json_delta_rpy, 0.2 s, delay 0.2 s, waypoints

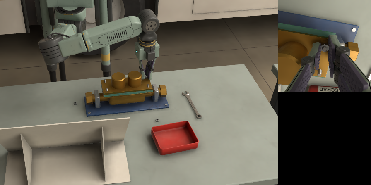R 512 324 121, 0 0 -100, -34 94 0, 12. Base. Camera 1814 242 1130, -76 3 -65, 2 100 3

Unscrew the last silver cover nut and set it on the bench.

{"arm": {"position": {"x": -1.0, "y": 0.7, "z": -0.2}, "rotation": {"roll": 0.0, "pitch": 0.0, "yaw": 47.8}, "grip": 0.07}, "base": {"forward": -0.2, "left": 0.1, "turn_left": 0.0}}
